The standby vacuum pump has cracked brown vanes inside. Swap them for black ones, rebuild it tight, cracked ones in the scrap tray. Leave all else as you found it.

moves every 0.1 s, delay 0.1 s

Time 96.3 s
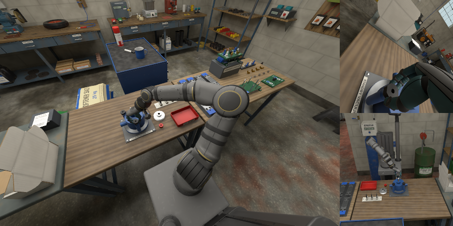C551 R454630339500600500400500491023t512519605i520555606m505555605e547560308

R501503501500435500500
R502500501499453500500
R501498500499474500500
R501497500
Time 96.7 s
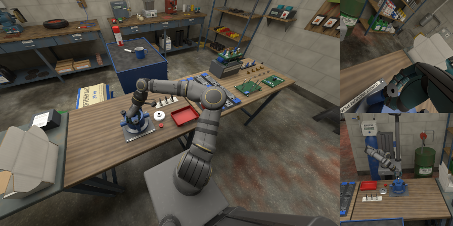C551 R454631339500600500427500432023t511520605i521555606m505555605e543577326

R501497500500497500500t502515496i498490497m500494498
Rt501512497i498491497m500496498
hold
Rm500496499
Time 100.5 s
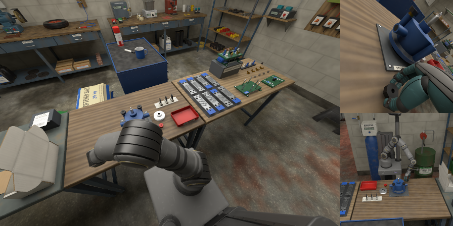C551 R439660310501600499539501592028t511517605i521558606m505557605e486558274

Rt501497500
Ri499502500
Rt501501500
hold
hold
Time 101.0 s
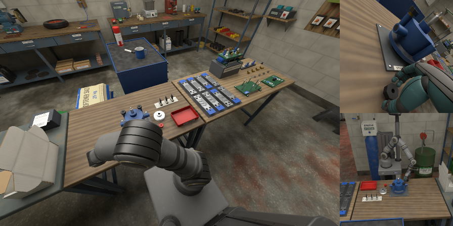C551 R439660310501600499538501592039t513514604i520565605m505565605e486558274

R501487502t500499500i500501500m500501500
R502473505500502500500
R504455515500509500500
R507444528500518500500
R510439541500525500500
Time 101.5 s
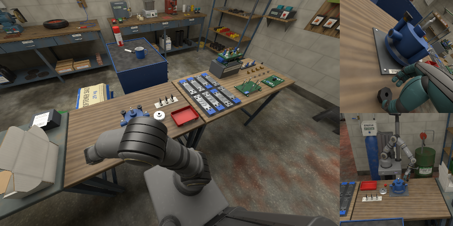C551 R440653311501600499541501591040t513513604i520566605m505566605e490555275

R513440550500529500500
R515442555500530500500
R516446559501530500500
R517450563501529500500
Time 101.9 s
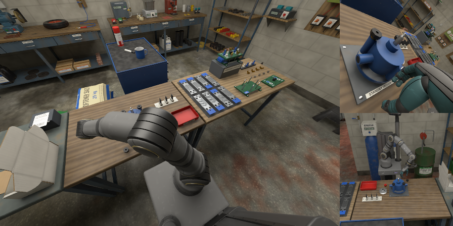C551 R443634326500600499566501575040t513513604i520566605m505566605e494553279

R517455567501526500500
R518463571501521500500
R518474572501514500500
R518495567501508500500
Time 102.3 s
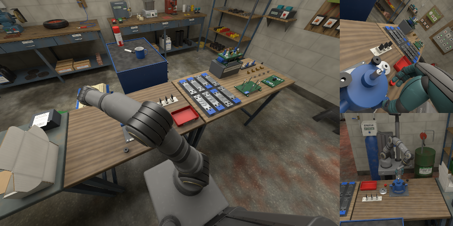C551 R448619347500600499586501552040t513513604i520566605m505566605e490557286

R515516557
R511534540
R507544525
R503540512
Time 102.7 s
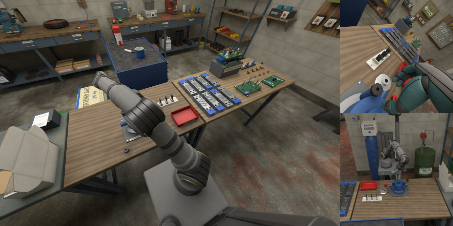C551 R453619364500600500589500546040t513513604i520566605m505566605e485563296

R502530505t500503500i500497500m500497500
R501517501t500505500i500495500m500495500
R501509500
Rt500504500i500495500m500495500
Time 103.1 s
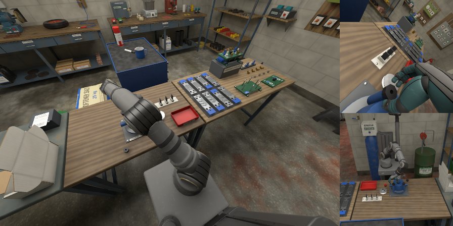C551 R454632369500600500589500546036t513515604i520563605m505563605e483566298

Rt500503500i500495500m500495500
Rt500503500i500495500m500495500
Rt500499500i500495500m500495500
Rt500499500i500499500m501500500
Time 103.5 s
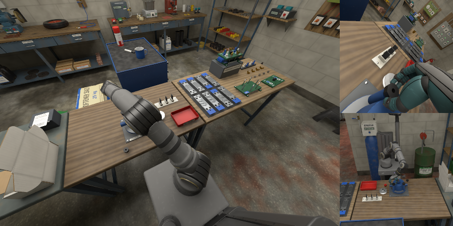C551 R454633369500600500589500546027t513518604i520558605m505558605e483566298

Rt501513498i499495499m500495498
R500500500500496500500t502525492i498489496m500489495
R500500500500490500500t503533487i498484494m499485493
R501500501500484500500t503530487
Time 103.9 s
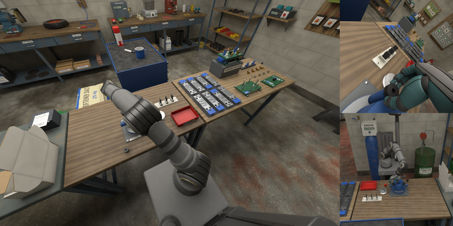C551 R454633369500600500588500548023t513521604i520556605m505556605e483566298

R501499501500480500500t503531487i498482494m499484493
R501499501500479500500t503524492i498486496m500487495
R501499501500479500500t502521493i498487496m500489496
R501499501500479500500
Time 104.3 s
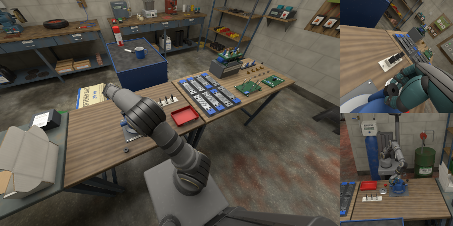C551 R454633369500600500576500565022t513521604i520556605m504555605e486562295

R500500501500478500500
R500499501500478500500
R500499501500478500500
R500499501500482500500
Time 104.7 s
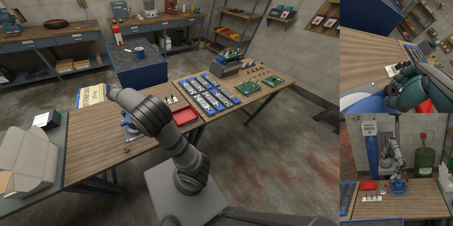C551 R454633369500600500558500582022t513521604i520556605m504555605e491558293

hold
hold
hold
Rt501524492
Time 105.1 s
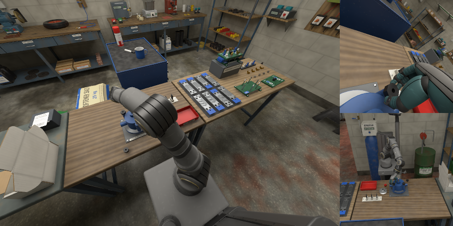C551 R454633369500600500547500588022t513521604i519556605m504555605e494556291

Rt502527490i499485495m500487495
R501499501500496500500t502529488i498484494m500486494
R501499501499476500500t502525491i498486495m501488495
R500500501499454500500t502522493i498488496m501490496
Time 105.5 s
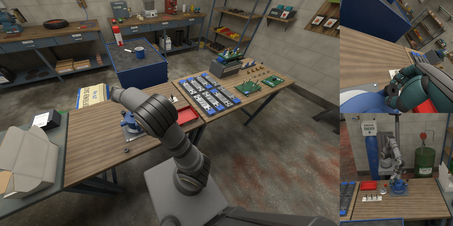C551 R454633369500600500544500590022t512521604i520556605m504555605e494556291

R500499501499441500500t502518495i499490497m501492497
R500500500500439501500t502519494
R500500500500442501500t502518495
R500500500501447501500t501517495i499491497
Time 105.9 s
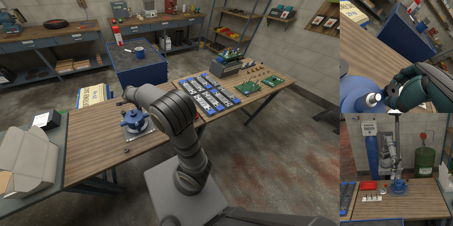C551 R454633369500600498484502599022t512521604i520556605m506556605e504551290

R500499500501450500500
R500500500501452500500t501516496i499491498m499492497
R500500500501450500500
R500499500500447501500t501515496
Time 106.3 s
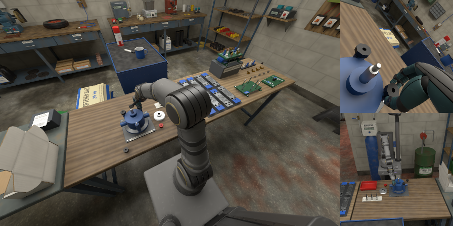C551 R454633369501600499434501575023t512521604i520556605m505556605e513550294

R500499500500442501500
R499499500499435502500
R499499500499429502500t501508499i499495499m500496499
R500499500499425502500t500501500i500499500m500499500
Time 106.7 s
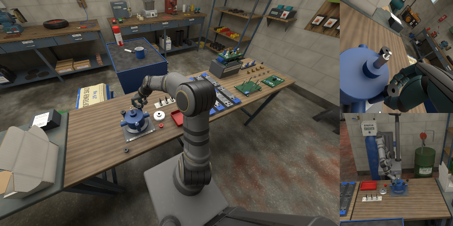C551 R453633369502600500402502519023t512520604i520556605m505555605e519554305

R501500500499436501500t500500499i500502500m500501500
R502500500499460501500t500500499i500503500m500503500
R502500500499492500500t500499500i500503500m500503500
R501500500500526500500t500498500i500503500m500503500
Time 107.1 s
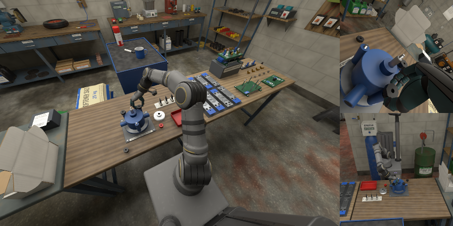C552 R453633368500600500410500457027t513518604i520558605m505557605e519565320

R501500500500551500500t500495500i500506500m500508500
R501500500500566500500t500496500m500506500
R502500500500570500500
R502500501500567500500m501501500
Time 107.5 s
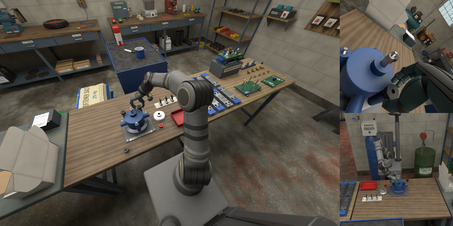C551 R453633369501600499400501509037t513514604i520564606m505564605e521558312

R502499501501562500500
R501498501501556501500
R500497501501551501500
R499497501501548501500
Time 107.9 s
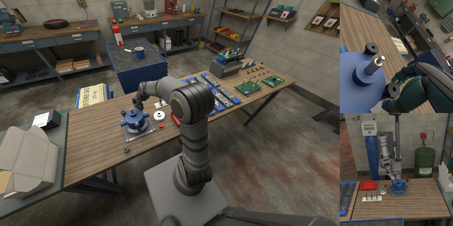C551 R454633369501600499429502571038t513514604i520565605m506564605e515551297

R499498501501549501500
R499498502501553500500
R500498502502558499500
R500498503502565499500
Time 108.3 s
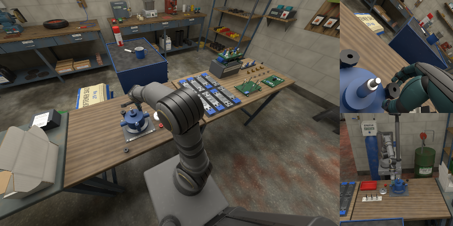C551 R454633368499600497477503597038t513514604i520565605m506564605e508550290

R501497503502571498500
R501498503502575498500
R501499501501576498500t500502500i500497500m500498500
R500500499501577498500t500505500i500495500m500495500
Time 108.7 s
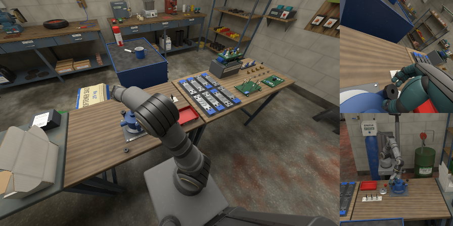C551 R454632369499600499553502585038t513514604i520565605m506564605e495555291

R500500498500574499500i500494500
R499501498500554499500t500504500i500494500m500495500
R500501499500531499500t500504500i500494500m500495500
R501500499i500494500m500495500
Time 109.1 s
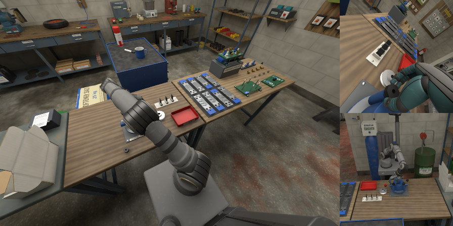C551 R454633369500600500597500526028t513518604i520558606m506559605e481570300

Rt500499500i500499500m500499500
Rt501505499i499497499m500498499
Rt501512498i498494498m499495498
R501500500500489500500t502516496i498492497m499493497
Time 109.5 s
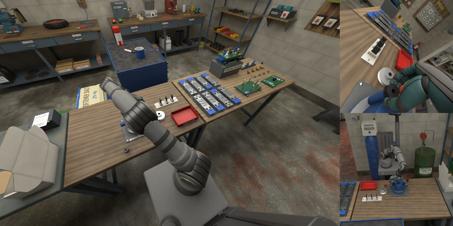C551 R454633369500600501598500519025t512519604i520556606m506557605e479573302

R501499501500466500500
R501499501500445500500t502516496i499490498m500492498
R501499501500431500500m500493498
R500499501500425500500t501516496
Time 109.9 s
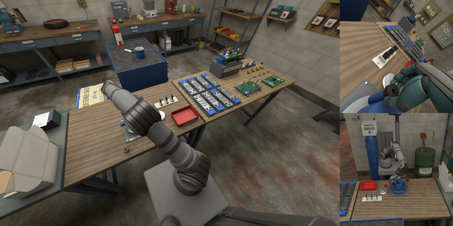C551 R454633369500600500584500555023t513520604i520556605m505556605e483566298

R500499500499424500500
R500499500500425500500
R500500499500430500500
R500500499500435501500
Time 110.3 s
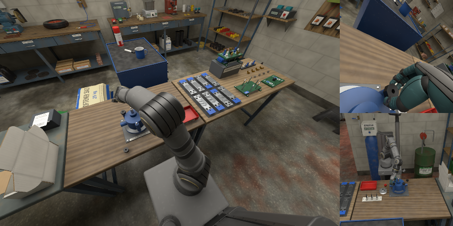C551 R454633369500600499515501599023t513520604i520555606m505555605e498553290

R500500499500442501500
R501500500501448501500
R501500501501452500500
R501500501501451500500
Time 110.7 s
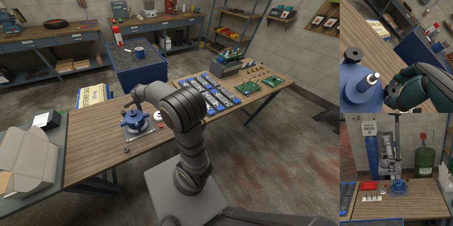C551 R454633368500600499451501587023t513521604i520556606m505556605e509550291

R501500501500448501500
R500499501499445502500
R500499501499438502500
R500499501498432502500t500512497i499491497m500494498
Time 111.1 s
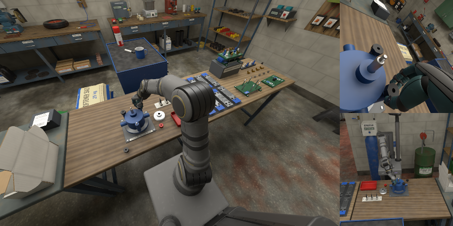C551 R454633369502600500411502546023t513521604i520556606m505556605e517551299

R500499500498426502500t500505499i499497499m500498499
R500499500498427502500t501500500i500501500m500501500
R501499501499447502500t501500500i500502500m500502500
R502500501499474501500t500500499i500503500m500503500
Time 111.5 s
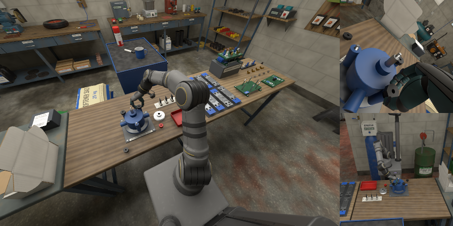C551 R453632368501600501405501469026t513519605i520557606m505557605e519561316

R501500500499509500500t499499500i500503500m500503500
R501499500499536500500t499495500i500506500m500505500
R501499500500555500500t499494500i500507500m500506500
R501499501500565500500i500505499
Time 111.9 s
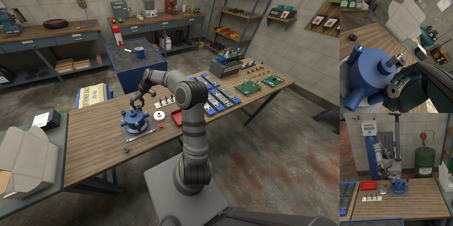C551 R453632368501600500403501477033t513516604i520562606m505561605e519563318

R502500501500568500500t500499500i500502499
R502500501500568500500m501501500
R501499501501562501500i500499500
R500498501501555501500
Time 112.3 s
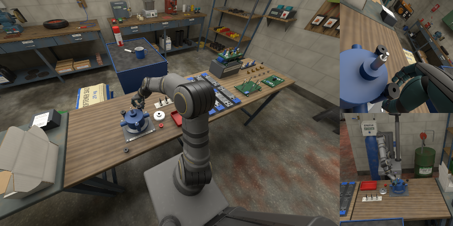C551 R454633369502600498413502550039t512514604i520565605m505565605e518553302

R499497500502549501500
R499498500501548501500
R499498501501548501500
R500498502502550500500
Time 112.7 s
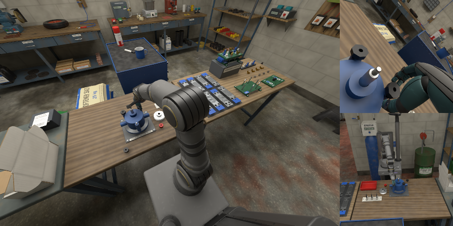C551 R454633368500600498454502589038t513514604i520564605m506565605e511550292

R500498503502556499500
R501498503502563499500
R500498503502568499500
R501498502502571499500
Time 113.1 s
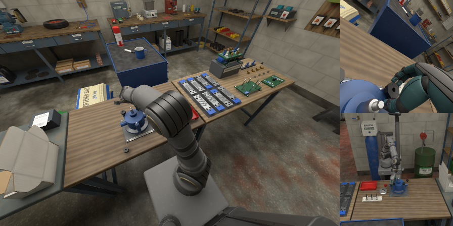C551 R454633369499600498515502599038t513514604i520564605m506565605e502552289

R500499500501571499500
R500500499500571499500t500502500i500498500m500498500
R500500499500571499500t500505500i500495500m500495500
R500501499500568499500
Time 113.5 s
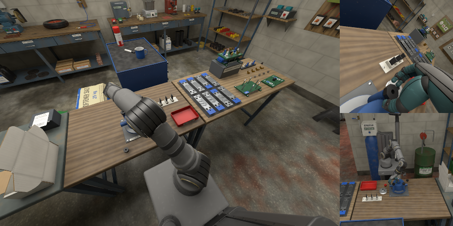C551 R454632369499600500576501565037t513515604i520564605m506565605e487562294

R500501498499550499500t500504500i500495500m500495500
R500501499499528500500t500504500i500496500m500495500
Rt500499500i500496500m500495500
R501499500i500496500m500495500
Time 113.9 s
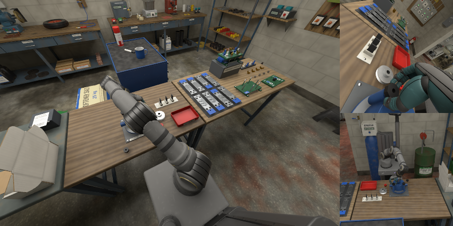C551 R454632369500600500600500508027t512519605i520558605m506558605e479576304

Rt501504500i499499500m500499500
R501499500500500500500t501511498i499497499m499496498
R500500500500490500500t502517496i499494498m499494497
R501499501500470500500t501516496i499492498m499492497
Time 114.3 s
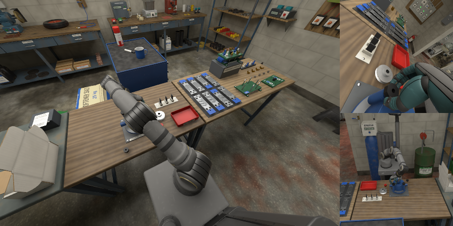C551 R454632369500600500600500507025t512520605i520557605m505557605e478576305

R501499501500449500500t501516496i499491498m500492497
R501499501500436500500
R501499501500431500500t501516496i499492498
R501499500500430500500
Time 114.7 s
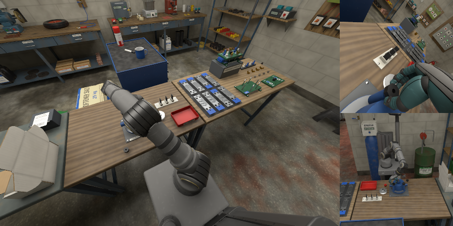C551 R454632369500600500582501557023t512520605i520555605m505556605e483566297

R500499500500429500500
R500499500500429500500
R500499500500432501500
R500500500500438501500
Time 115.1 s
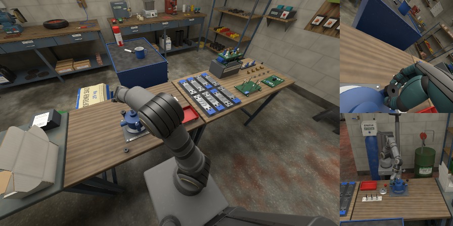C551 R454632369500600499516501599023t512520605i520556605m505555605e497554290

R500500500501444501500t500515496i499493498m500494498
R500499500501449501500t501516496i499492498m500493498
R501499501501452501500
R501500501501454500500
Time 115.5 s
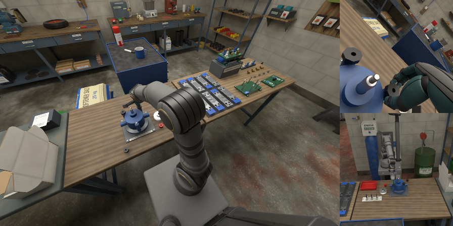C551 R454633368501600499454501589023t512521604i520557605m505557605e509550290

R500500501500451500500t501515496i499491497
R500500501500444501500
R499499501499437502500
R499499501498433503500
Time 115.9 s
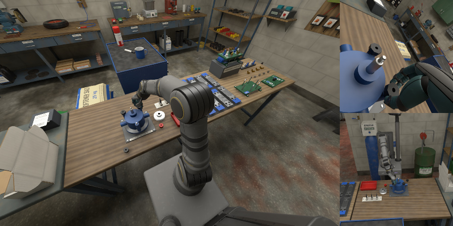C551 R454633369503600500414502550023t513521604i521557605m505557605e516551298

R499499500498430503500t500508498i499495499m500495499
R500499500498429502500t500501500i500499500m500499500
R501499500499440501500t501500500i500502500m500502500
R501499500499463501500t501500500i500503500m500503500
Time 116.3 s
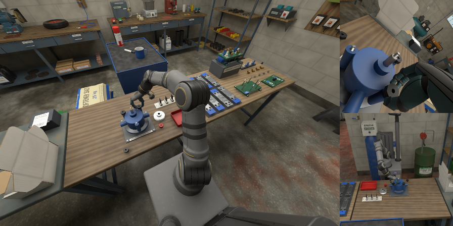C551 R453632368501600500403501475025t512519605i521556605m505556605e519560314

R501500500499494501500t500499500i500503500m500503500
R501499500499527500500t499498500i500503500m500503500
R501500500500552500500t499494500i500505500m500506500
R501499500500567500500
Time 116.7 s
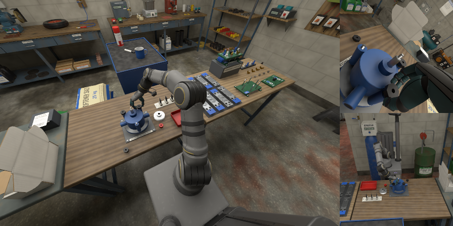C552 R453632368501600500404500471030t513517605i521560605m505560605e518564318

R501500501500570500500t500497500
R502499501500566500500
R502499501501561500500
R501499501501556501500
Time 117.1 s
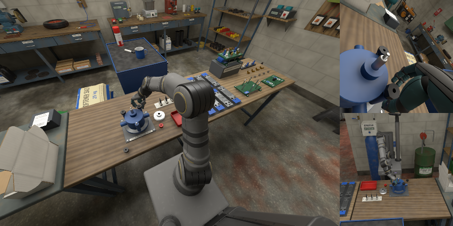C551 R454633369502600499411502545038t512513605i521564605m505565605e518553303

R500498501501551501500
R499498501501548501500
R499498501501548501500
R499498501501553500500
